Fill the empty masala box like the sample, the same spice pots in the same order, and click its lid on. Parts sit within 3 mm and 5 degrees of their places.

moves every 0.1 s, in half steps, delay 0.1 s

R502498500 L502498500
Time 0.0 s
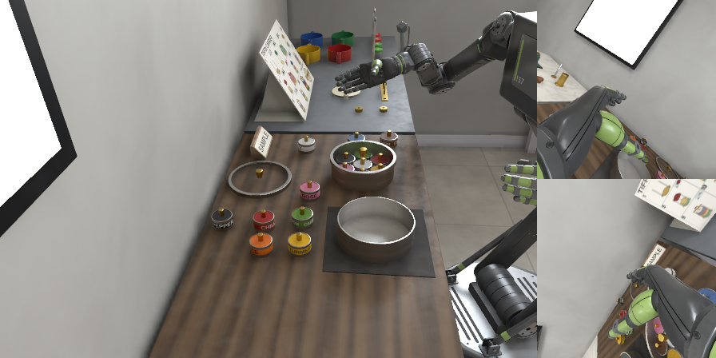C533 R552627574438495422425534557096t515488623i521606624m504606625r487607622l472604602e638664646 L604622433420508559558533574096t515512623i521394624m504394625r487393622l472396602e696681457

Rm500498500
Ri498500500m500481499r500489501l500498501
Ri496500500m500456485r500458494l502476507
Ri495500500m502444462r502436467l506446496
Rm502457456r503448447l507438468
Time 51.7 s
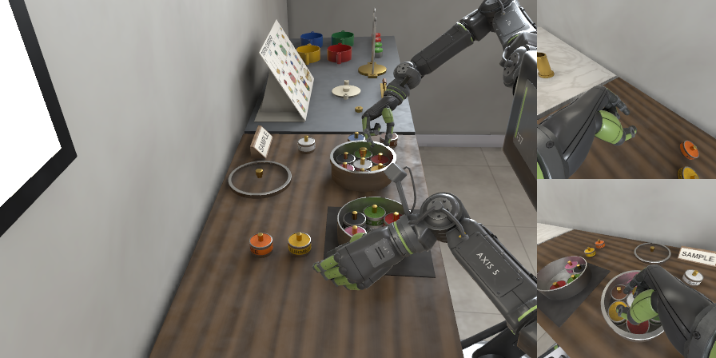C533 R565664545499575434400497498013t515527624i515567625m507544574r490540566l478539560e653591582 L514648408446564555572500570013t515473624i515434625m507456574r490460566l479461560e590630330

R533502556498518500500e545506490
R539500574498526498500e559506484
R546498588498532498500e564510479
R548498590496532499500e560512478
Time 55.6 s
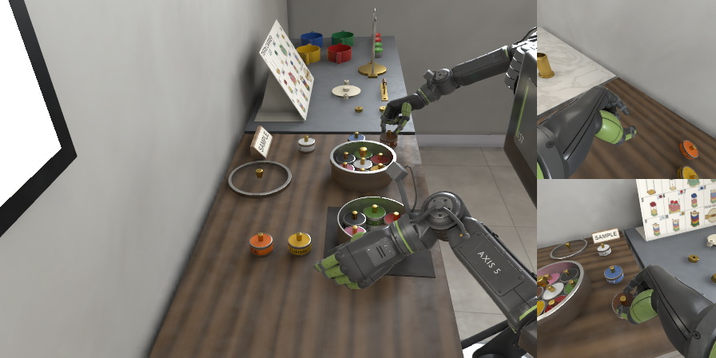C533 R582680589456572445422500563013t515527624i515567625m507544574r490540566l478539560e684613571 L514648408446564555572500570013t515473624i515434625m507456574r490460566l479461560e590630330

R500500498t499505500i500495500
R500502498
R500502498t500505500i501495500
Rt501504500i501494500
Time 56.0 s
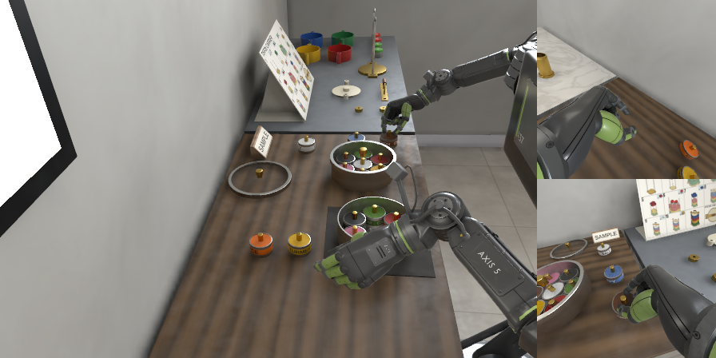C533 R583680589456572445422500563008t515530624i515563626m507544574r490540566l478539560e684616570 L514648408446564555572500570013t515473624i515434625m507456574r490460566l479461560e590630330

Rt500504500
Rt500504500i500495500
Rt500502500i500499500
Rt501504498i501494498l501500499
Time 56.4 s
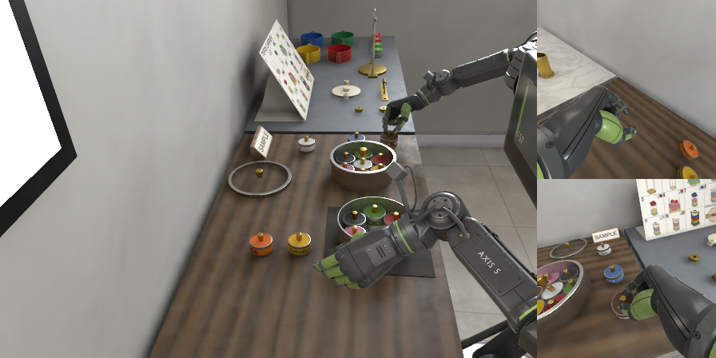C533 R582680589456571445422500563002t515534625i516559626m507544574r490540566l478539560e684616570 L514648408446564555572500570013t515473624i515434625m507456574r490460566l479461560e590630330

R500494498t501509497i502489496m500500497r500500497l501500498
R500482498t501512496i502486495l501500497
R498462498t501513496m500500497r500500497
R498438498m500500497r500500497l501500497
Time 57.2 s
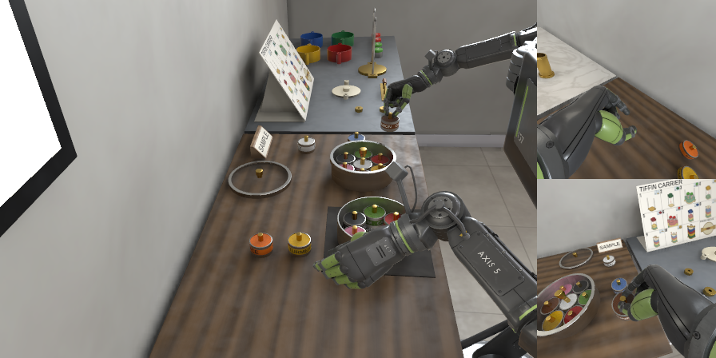C533 R582662587457572446422500563001t515534624i516557625m507544568r490540561l479539555e687606569 L514648408446564555572500570013t515473624i515434625m507456574r490460566l479461560e590630330

R465460429500490500500m500500497r500501497l500500498
R457480415500488502500
R454492410500488502500t502513496m500500497
R452496410500488500500m500501498r500501499l500501499
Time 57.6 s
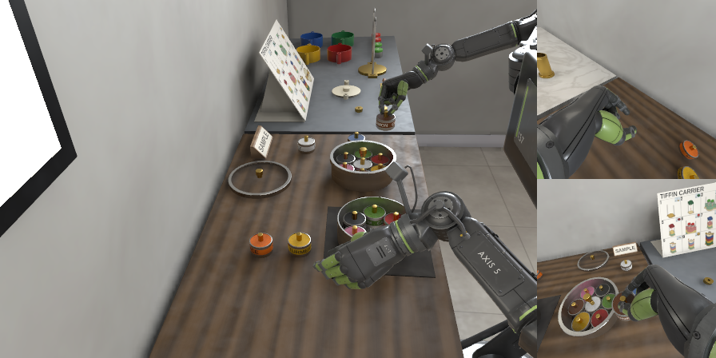C533 R574655571461572443418500557001t515534624i516557625m507544565r490540558l479540552e685598571 L514648408446564555572500570013t515473624i515434625m507456574r490460566l479461560e590630330

R457498415500488500500
R463498424500490500500e450476522
R468496432500492502500m500500499r499501499l500501499e453480518
R471496434500492502500
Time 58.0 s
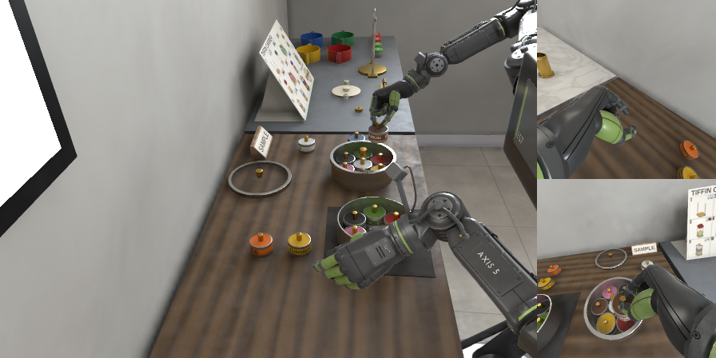C533 R565655553466572440413500550002t515534624i516557625m507545563r490541557l479541552e673591576 L514648408446564555572500570013t515473624i515434625m507456574r490460566l479461560e590630330

R477498438498492500500
R476498440498494500500r500502499l500501500
R475498435500492502500
R473496420500490502500
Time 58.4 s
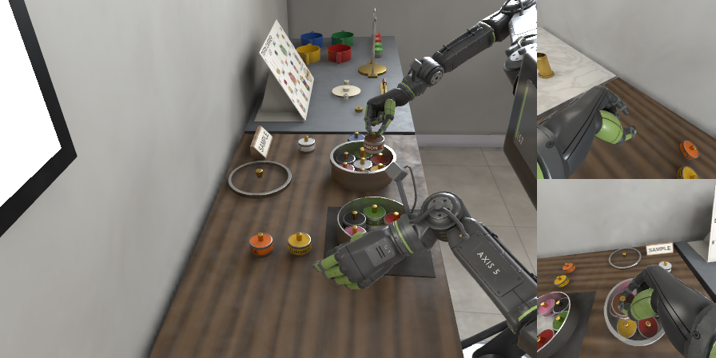C533 R559655539470572437410501544001t515534624i516557625m507545563r490542556l478542551e665593580 L514648408446564555572500570013t515473624i515434625m507456574r490460566l479461560e590630330

R473498408500490500500
R474498402500490500500
R479496399500490500500
R484496398500488500500
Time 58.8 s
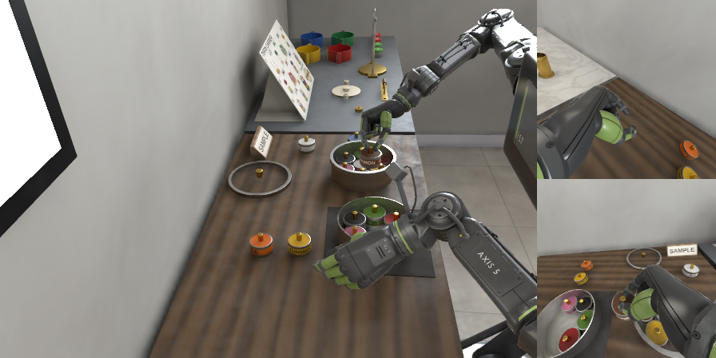C533 R554655518475572435407500536001t515534624i516557625m507545563r490543556l478542551e652603583 L514648408446564555572500570013t515473624i515434625m507456574r490460566l479461560e590630330

R487498399500488500500
R491498400500490502500
R493496400500490502500
R494496398500488500500e395538475
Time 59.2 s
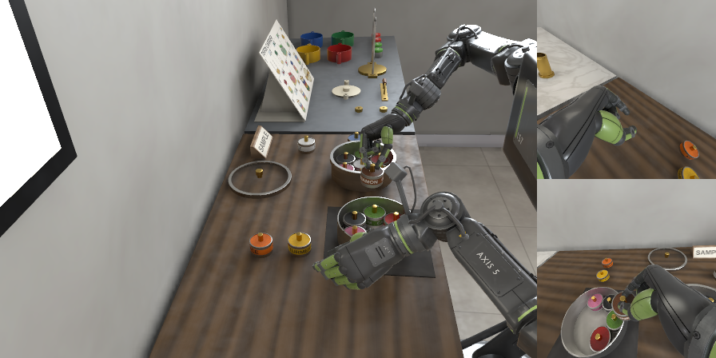C533 R551655496480572433404500528001t515534624i516557625m507545563r490543556l478542551e632612583 L514648408446564555572500570013t515473624i515434625m507456574r490460566l479461560e590630330

R494498398500488500500
R494502398500486500500
R495510403500486500500
R492518414500490500500e418540443
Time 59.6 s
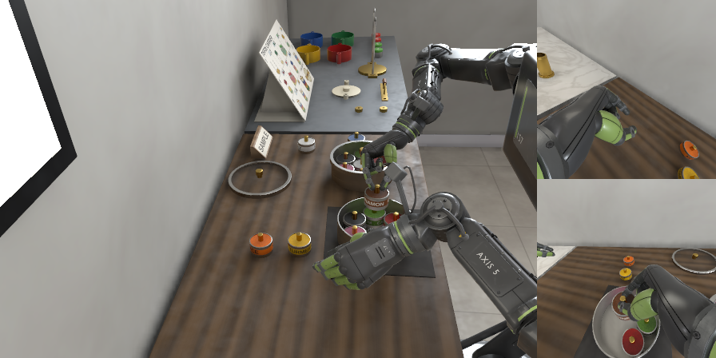C533 R550656473488572431402500518001t515534624i516557625m507545563r490543556l478542551e609622576 L514648407446564555572500570013t515473624i515434625m507456574r490460566l479461560e590630330

R490524432500494500500e437532449
R493520456500496502500
R497512477500496502500
R500504492
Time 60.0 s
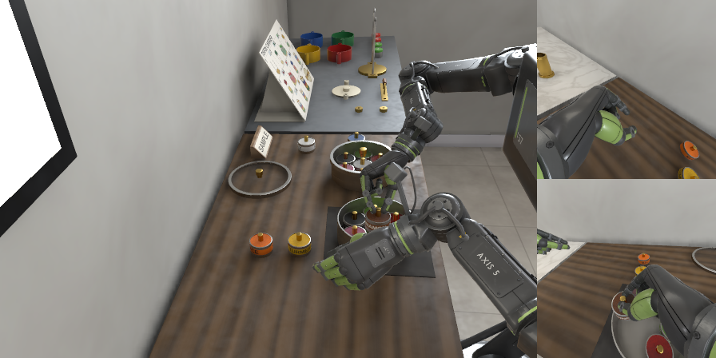C533 R548661460491572431401500514001t515534624i516557625m507545563r490543556l478542551e595629565 L514648407446564555572500570013t515473624i515434625m507456574r490460566l479461560e590630330

hold
R503498503
hold
hold
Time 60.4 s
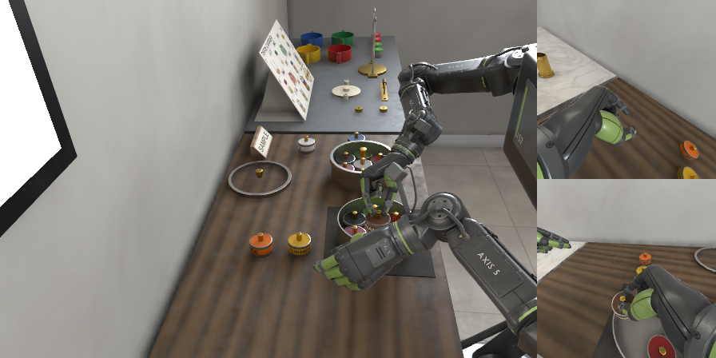C533 R548661459491572431401500513001t515534624i516557625m507545563r490543556l478542551e594630564 L514648407446564555572500570013t515473624i515434625m507456574r490460566l479461560e590630330

hold
R503498503
R503498505
R503498503
hold
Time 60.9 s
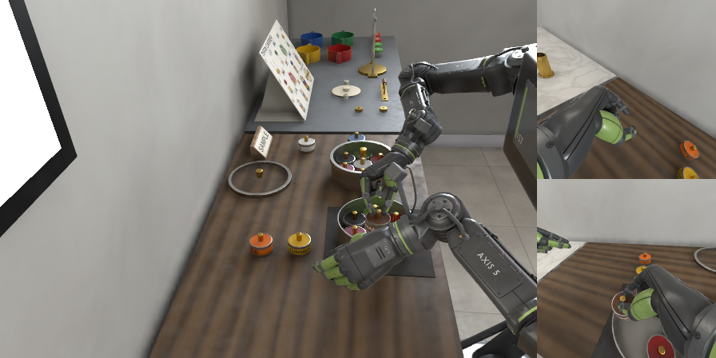C533 R548661460491572431401500513001t515534624i516557625m507545563r490543556l478542551e595630564 L514648407446564555572500570013t515473624i515434625m507456574r490460566l479461560e590630330

hold
R502508502498500498500
R500520502
R500534500
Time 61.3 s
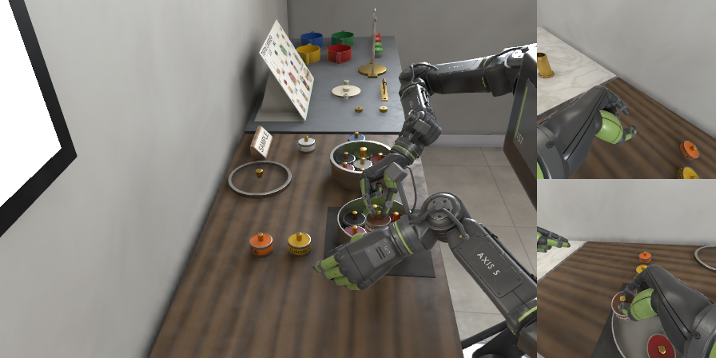C533 R548663460492572431401501513001t515534624i516557625m507545563r490543556l478542551e595631564 L514648407446564555572500570013t515473624i515434625m507456574r490460566l479461560e590630330

R500542498
R502540500
R504534501
R504532501e505512497
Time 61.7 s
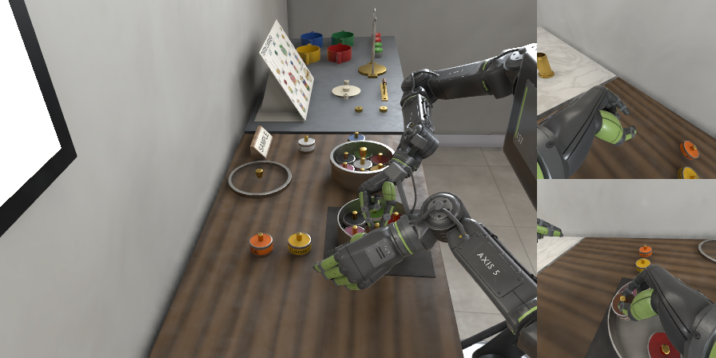C533 R547671460492571431401501513001t515534624i516557625m507545563r490543556l478542551e597636564 L514648407446564555572500570013t515473624i515434625m507456574r490460566l479461560e590630330

R502530500
R502526502
R503522503
R504512501
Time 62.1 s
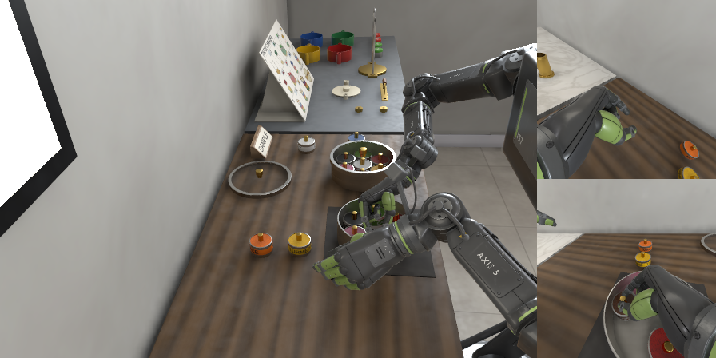C533 R547678460492571430401501513001t515534624i516557625m507545563r490543556l478542551e599639563 L514648407446564555572500570013t515473624i515434625m507456574r490460566l479461560e590630330

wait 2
R500500500
Rt501510497i501491497
R500498500t500503499i500497499
Rt500499500i500501500
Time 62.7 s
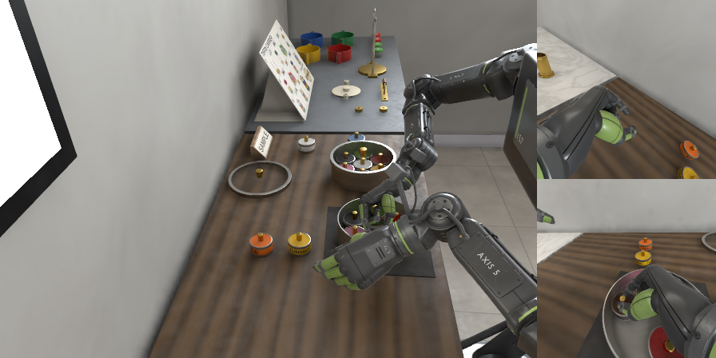C533 R547679460492571430401501513002t515534624i516557625m507545563r490543556l478542551e599640563 L514648407446564555572500570013t515473624i515434625m507456574r490460566l479461560e590630330

R500498500t500497500i500503500
R500496500t500497500i499504500
R502484500
R500468502
R488450508500498500500i500502500m500500502r500499502l500500502
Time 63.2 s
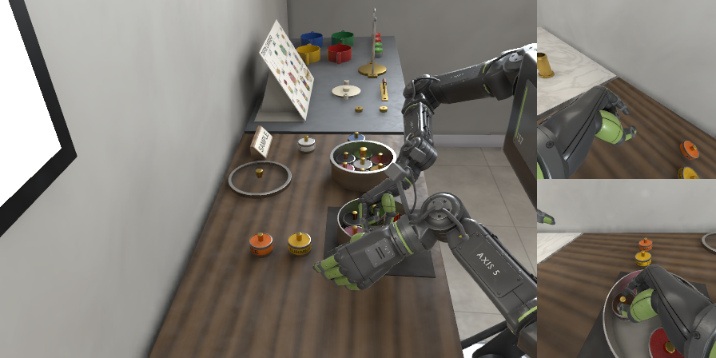C533 R547678459492571430401501513007t515531624i515561625m507545563r490543556l478542551e599639563 L514648407446564555572500570013t515473624i515434625m507456574r490460566l479461560e590630330

R470442516500496500500t500496500i500505500m500499507r500498506l501498505
R443462526498486500500m500499505r500498504l501497505e482434517
R420486538498476500500m500498505r500499507l501498505
R413494542498476500500m499500505r500499505l500500503
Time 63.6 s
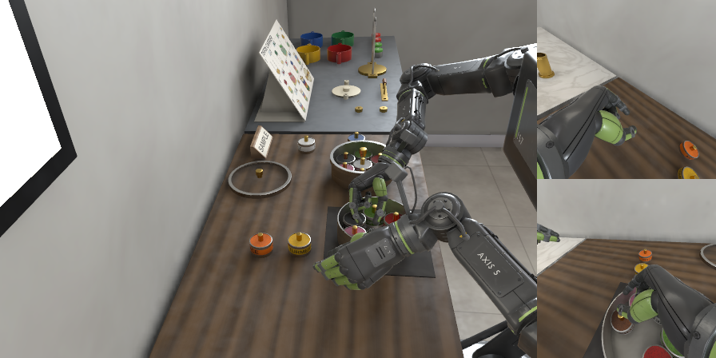C533 R540668462495571430400501508012t515528624i515565625m507544568r490541560l478540555e595630565 L514648407446564555572500570013t515473624i515434625m507456574r490460566l479461560e590630330

R420498538496478499500m499500505l500500502
R436498531498482502500m499501504r500500502l500500502
R458496522500490502500r500500501
R477496513500494500500
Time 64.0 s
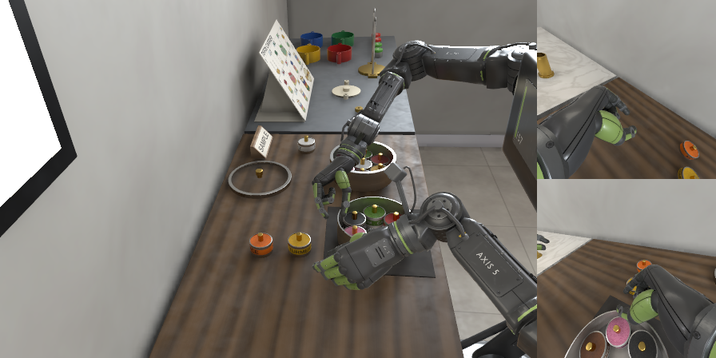C533 R523668470507570429400501491013t515527624i515567626m506543573r490540565l478540558e589613565 L514648408446564555572500570013t515473624i515434625m507456574r490460566l479461560e590630330

R481498512500494500500m500500501e481462486
R479498512500494500500e485482486
R477500509500496500500e493516492
R479498510498494502500e504544501
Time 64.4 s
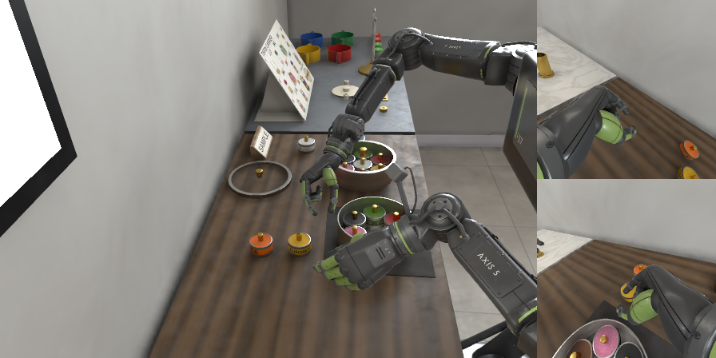C533 R517668473511570429401501486013t515527624i515567626m506543574r490540566l478540559e585606561 L514648407446564555572500570013t515473624i515434625m507456574r490460566l479461560e590630330

R481502512498494500500e508552502
R481500512500494500500
R464502517500490502500
R441514526500486500500
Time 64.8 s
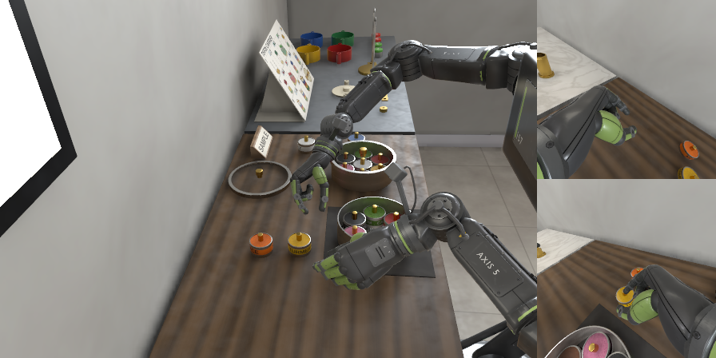C533 R512668475514569429402501482013t515527624i515567626m506543574r490540566l478540559e585615561 L514648407446564555572500570013t515473624i515434625m507456574r490460566l479461560e590630330

R441518528498486500500
R459514520498490502500
R481508512500494502500
hold
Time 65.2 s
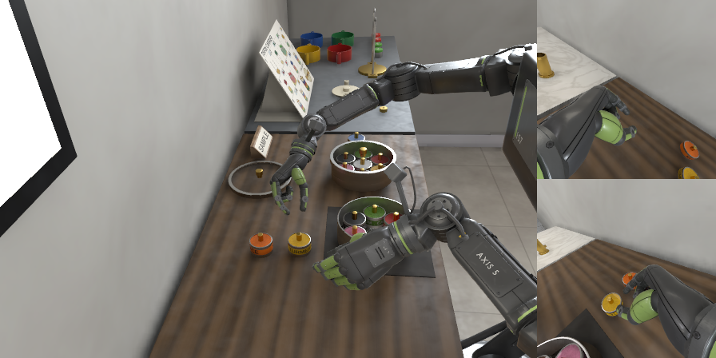C533 R500671480520568430404500473013t515527624i515567626m506543574r490540566l478540559e581626553 L514648407446564555572500570013t515473624i515434625m507456574r490460566l479461560e590630330

hold
hold
R500498498
R502504490
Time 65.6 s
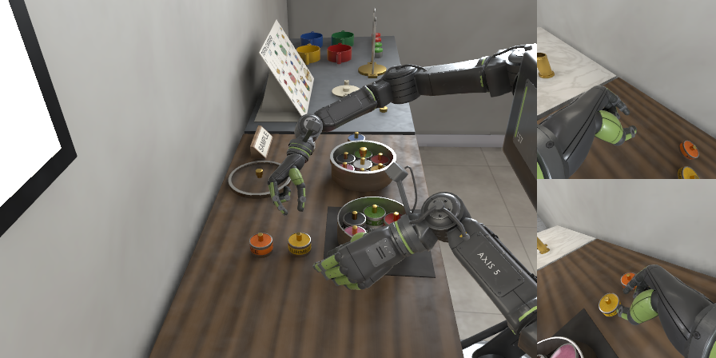C533 R500671481521568430404500471013t515527624i515567626m506543574r490540566l478540559e581627552 L514648407446564555572500570013t515473624i515434625m507456574r490460566l479461560e590630330

R506510481
R514516466
R516520454
R513522458
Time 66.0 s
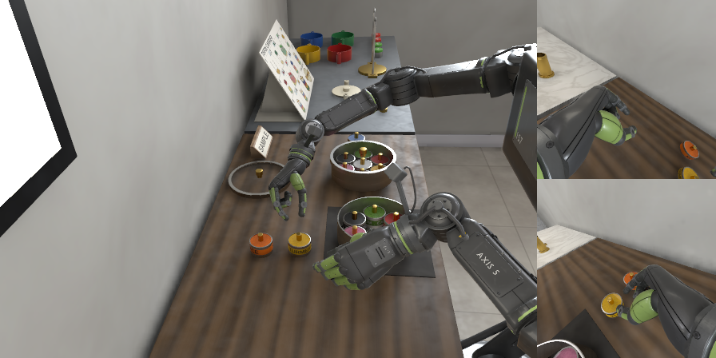C533 R501674476521568430404500472013t515527624i515567626m506543574r490540566l478540559e580628551 L514648407446564555572500570013t515473624i515434625m507456574r490460566l479461560e590630330

R511518470
R509514479
R507510485
R506504493
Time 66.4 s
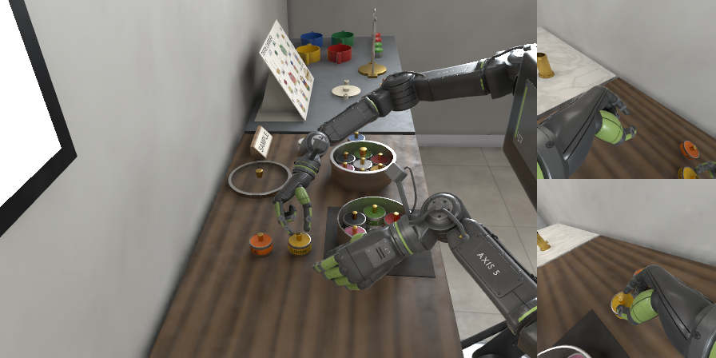C533 R503678469521568430404500472013t515527624i515567626m506543574r490540566l478540559e579630548 L514648407446564555572500570013t515473624i515434625m507456574r490460566l479461560e590630330

hold
hold
R500500500t500504500i500495500
R498504500
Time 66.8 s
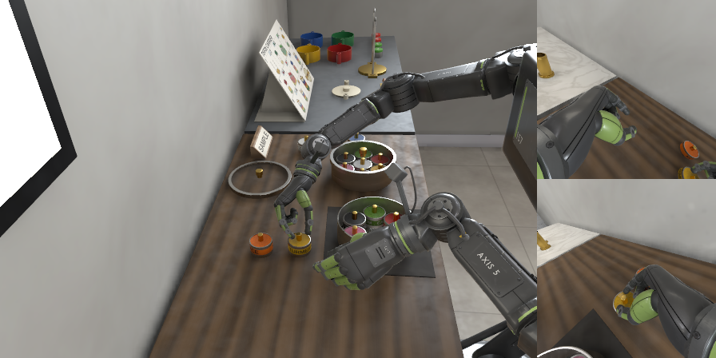C533 R503679468521568430404500472013t515527624i515567626m506543574r490540566l478540559e579631548 L514648407446564555572500570013t515473624i515434625m507456574r490460566l479461560e590630330

Rt500504500i500494500
Rt500504500i500494500
Rt500504500i500494500
Rt500504500i501494500
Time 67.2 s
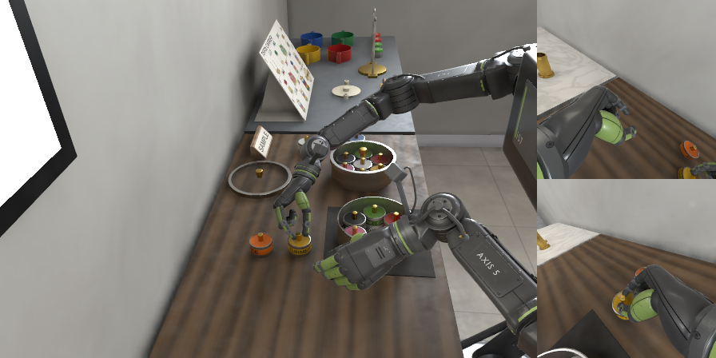C533 R502680467521568430404500472005t515532624i516560626m506543574r490540566l478540559e579631547 L514648407446564555572500570013t515473624i515434625m507456574r490460566l479461560e590630330

Rt500504500i501495500
R502496500t500504499i501494498
R502486500t501508497i502490496m500500497r500500498l501500498
R504472501t501513495i502487494r500500497
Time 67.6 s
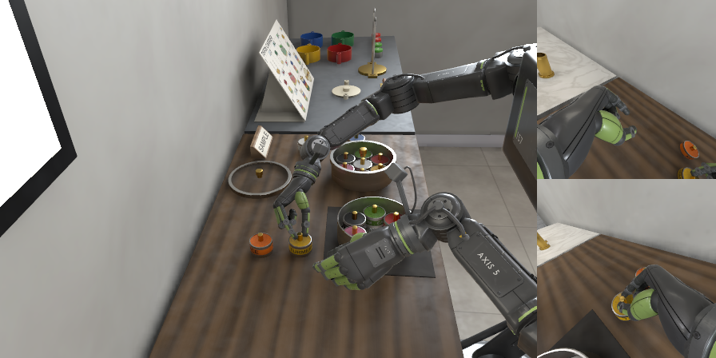C533 R502680467521568430404500472002t515533625i516557626m506544574r490540566l478540559e579631547 L514648407446564555572500570013t515473624i515434625m507456574r490460566l479461560e590630330

R503450503i502488495m500500497l501500497
R508434502t502514496i502488496m500500497r500500497e496456518
R520426502m500500497r500500497l501500498e502446527
R537430500m500500497l500500498e511448533
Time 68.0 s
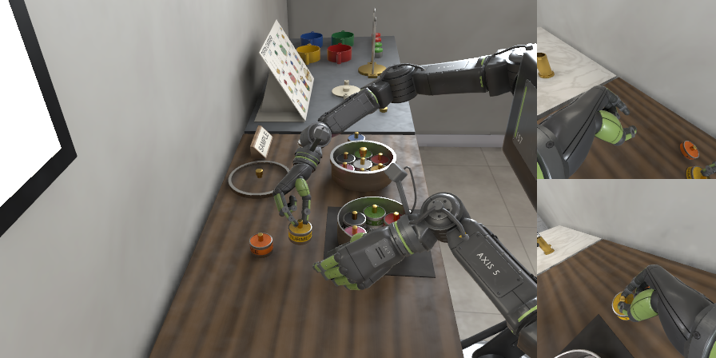C533 R504669467521568430404500472001t515534624i517556626m506544570r490540562l479540556e579625550 L514648407446564555572500570013t515473624i515434625m507456574r490460566l479461560e590630330

R562446499500496500500i502486495m500500497r500500497l500500498e522458540
R580464497498494500500e530468541
R593482496498494500500t502512496i501486495m500500497r500501497l500501498e534474540
R597490497500492500500e537476539
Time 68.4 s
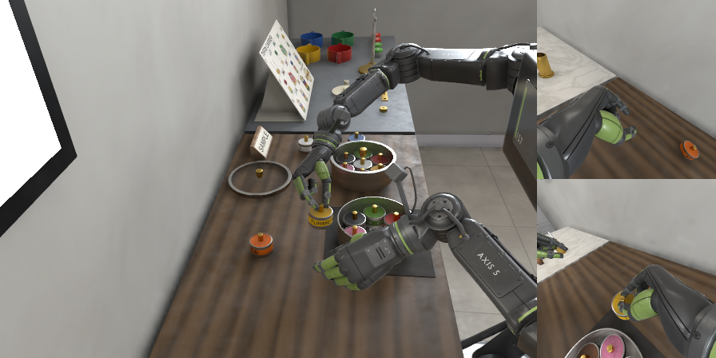C533 R518659467522568430405500469001t515534624i518556626m506544567r490540559l479540554e583614559 L514648407446564555572500570013t515473624i515434625m507456574r490460566l479461560e590630330

R599498497500492500500m500500497r500501498l500501498e535478534
R599498495500494500500e532472530
R597498495498492500500e531474527 Le498498500
R597500495498492500500t502513496i502487495m500501498r499501499l500501499e530484521
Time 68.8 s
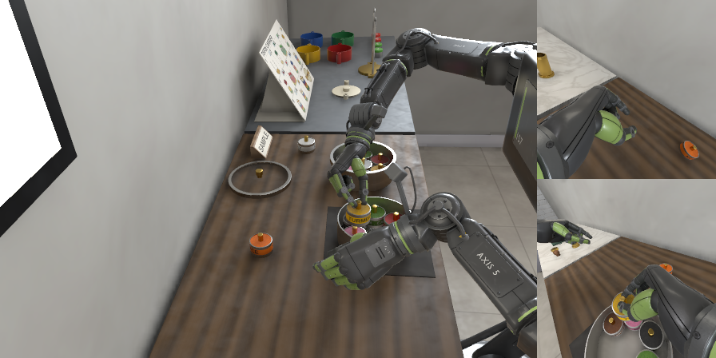C533 R540659466525568432406500465001t515534624i516556626m506544564r490541557l478541552e591608567 L514648407446564555572500570013t515473624i515434625m507456574r490460566l479461560e590630330

R589504495500494500500
R579512495500496498500
R556510496500496498500r500502499
R533506497
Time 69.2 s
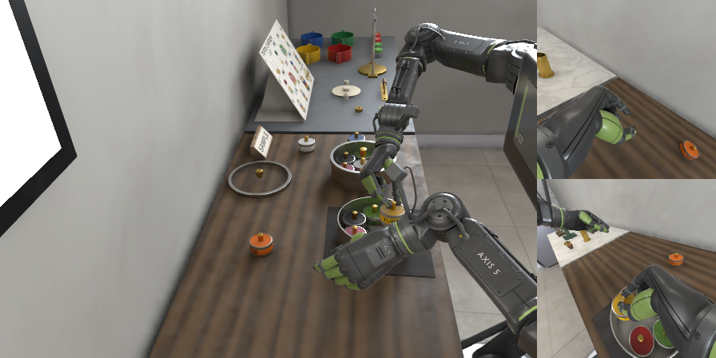C533 R558661465528568432408500461002t515533624i516556626m506545562r490542556l478542551e599606572 L514648407446564555572500570013t515473624i515434625m507456574r490460566l479461560e590629330

R517504498
hold
hold
hold
hold
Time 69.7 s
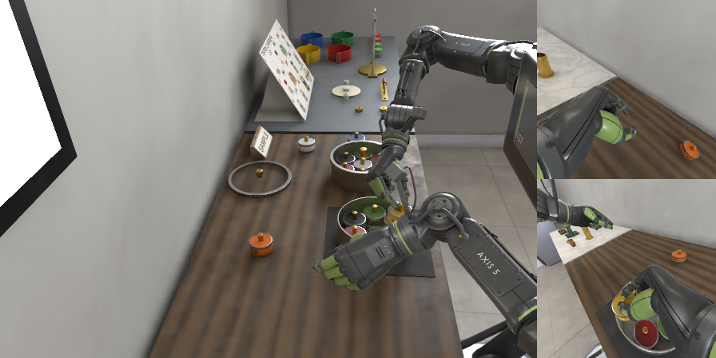C533 R560662465529568433408500461002t515533624i516556626m506545562r490543556l478542551e600608573 L514648407446564555572500570013t515473624i515434625m507456574r490460566l479461560e590629330

hold
hold
R502498498
hold
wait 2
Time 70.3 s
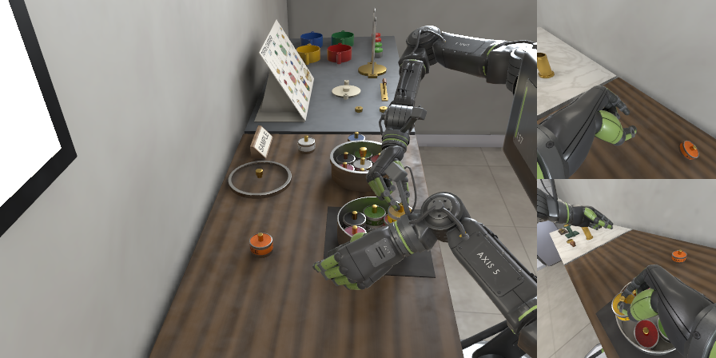C533 R560662465529568433408501460002t515533624i516556626m506545562r490543556l478542551e600609573 L514648407446564555572500570013t515473624i515434625m507456574r490460566l479461560e590629330

R500506500
R497518497
R498532498
R502540498
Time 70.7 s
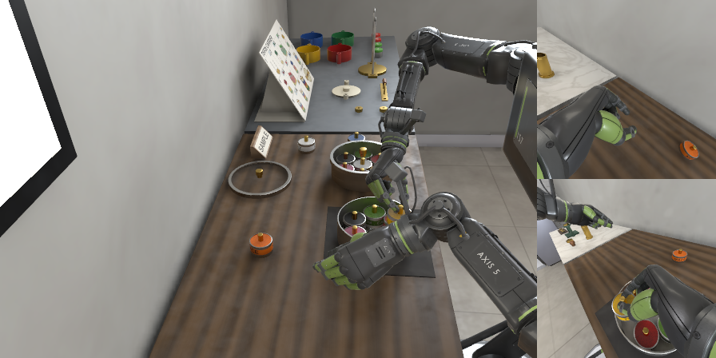C533 R560664465529568433408500460002t515533624i516556626m506545562r490543556l478542551e599610573 L514648407446564555572500570013t515473624i515434625m507456574r490460566l479461560e590629330

R504540499
R502534500
R502532500
R502530500
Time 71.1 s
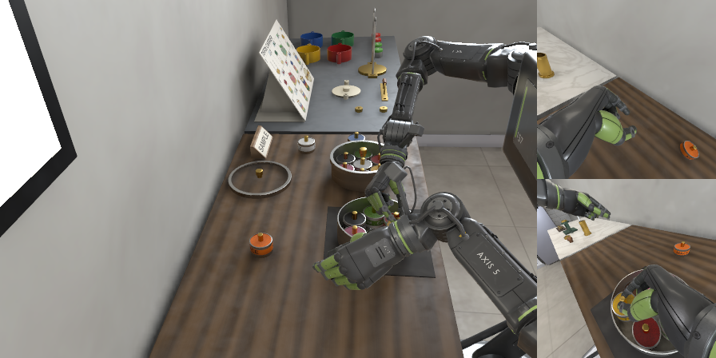C533 R560672464529568433408500460002t515533624i516556626m506545562r490543556l478542551e599616572 L514648407446564555572500570013t515473624i515434625m507456574r490460566l479461560e590629330

R504526501
R504522501
R502512500
hold
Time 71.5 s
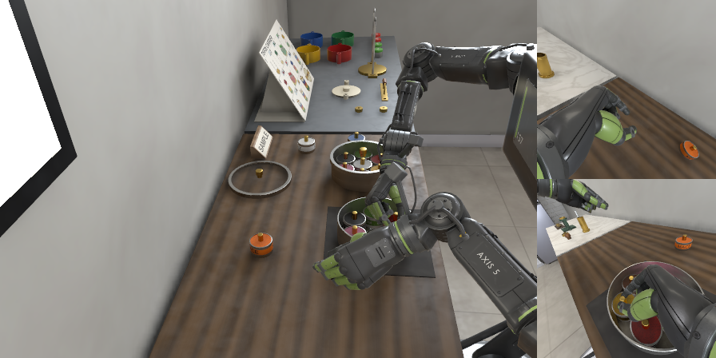C533 R560679464529568433408500461002t515533624i516556626m506545562r490543556l478542551e599620571 L514648407446564555572500570013t515473624i515434625m507456574r490460566l479461560e590629330

hold
hold
R500500500t502510497i502491497
Rt500503499i500497499
R500498500t500499500i500501500
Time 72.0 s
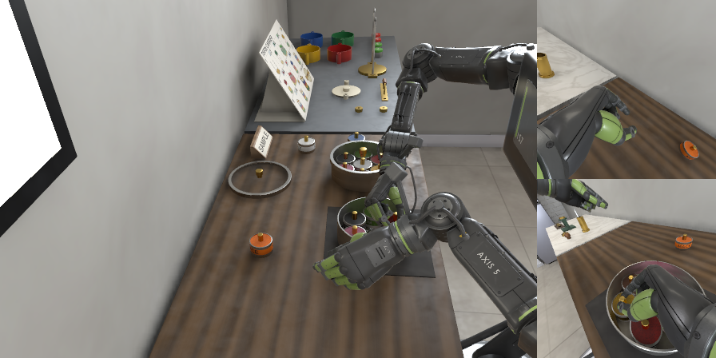C533 R560679464529568433408500460002t516533624i516556626m506545562r490543556l478542551e599620570 L514648407446564555572500570013t515473624i515434625m507456574r490460566l479461560e590629330

Rt499497500i499503500
R502496500t500496500i500505500
R502486500
R501470504t500499500i499505500m500500502r500499502l500499501
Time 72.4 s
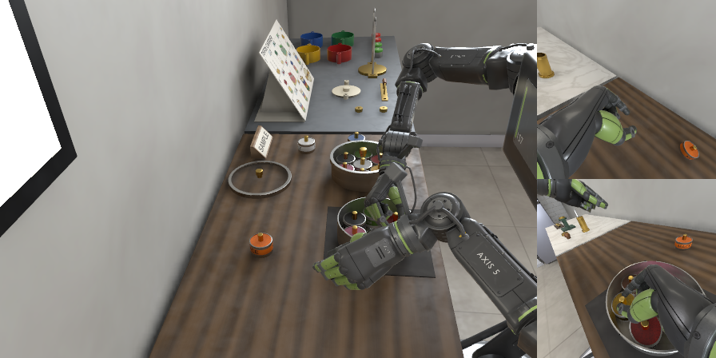C533 R560679464529568433408501461008t516529624i516559626m506545562r490543556l478542551e598620570 L514648407446564555572500570013t515473624i515434625m507456574r490460566l479461560e590630330

R499450514t500502500m500499505r500498504l501498503e498442510
R495440530500502500500m500499508r500496505l501497504
R488456555502510500500m500499505r500498506l501499505
R483482576502518500500t499497500i500503500r500500504e558474533
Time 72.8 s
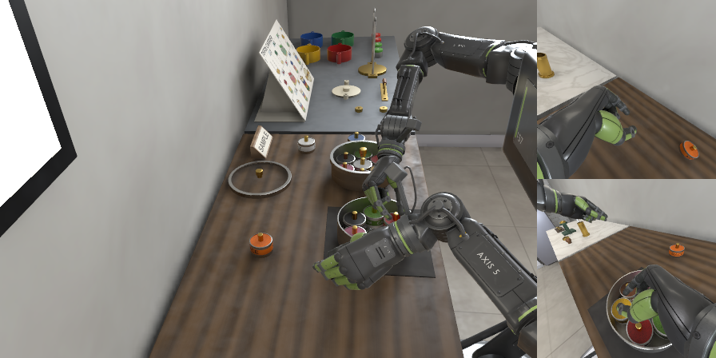C533 R558668469528568433407500462008t516530624i515564626m506544568r490540560l479539554e599609573 L514648407446564555572500570013t515473624i515434625m507456574r490460566l479461560e590629330

R482494590502522500500m500500502r500500504l500499503e576506535
R480498600504522499500l500500502e581510532
R478500602504520499500m500500502r500500502l500500502e576506527
R476498601504520499500m500500502r500500502e566500519
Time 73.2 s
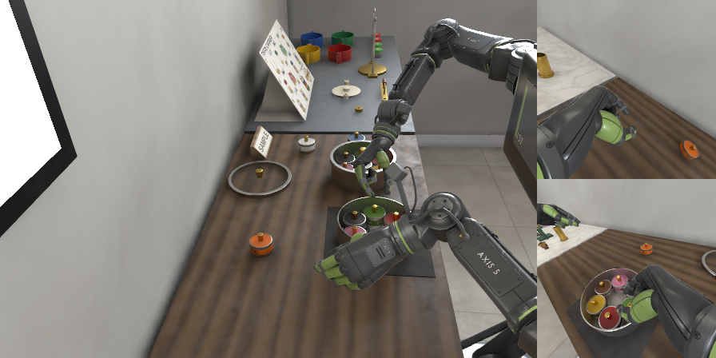C533 R553667490517570431402501478013t515527624i515566626m506544571r490540565l478539558e615607580 L514647408446564555572500570013t515473624i515434625m507456574r490460566l479461560e590630330

R478500600504520499500m500500502
R478498600504520501500m500500502
R478498602504520501500m500500502
R476498601504520499500
